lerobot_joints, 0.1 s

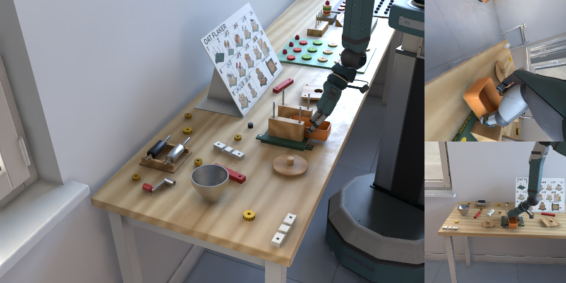R joints 12 56 124 -45 -41, 522 -112 50, 15 -44 -89, 94 33 -1, 37, tips 15 10 125, 15 80 125, 6 45 63. Torso joints 756. Base. Camera 1649 599 849, -58 -60 -54, -70 71 -5
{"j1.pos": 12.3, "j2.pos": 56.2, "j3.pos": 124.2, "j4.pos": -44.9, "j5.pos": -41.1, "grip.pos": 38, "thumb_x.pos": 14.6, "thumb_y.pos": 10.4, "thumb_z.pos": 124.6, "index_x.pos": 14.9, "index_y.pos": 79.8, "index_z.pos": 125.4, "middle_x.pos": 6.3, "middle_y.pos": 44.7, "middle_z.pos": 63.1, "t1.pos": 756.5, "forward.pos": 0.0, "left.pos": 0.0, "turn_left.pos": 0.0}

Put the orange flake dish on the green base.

{"j1.pos": 12.4, "j2.pos": 56.4, "j3.pos": 124.1, "j4.pos": -44.7, "j5.pos": -41.3, "grip.pos": 37, "thumb_x.pos": 14.8, "thumb_y.pos": 9.4, "thumb_z.pos": 124.6, "index_x.pos": 14.8, "index_y.pos": 80.9, "index_z.pos": 125.4, "middle_x.pos": 6.3, "middle_y.pos": 44.8, "middle_z.pos": 63.0, "t1.pos": 756.4, "forward.pos": 0.0, "left.pos": 0.0, "turn_left.pos": 0.0}
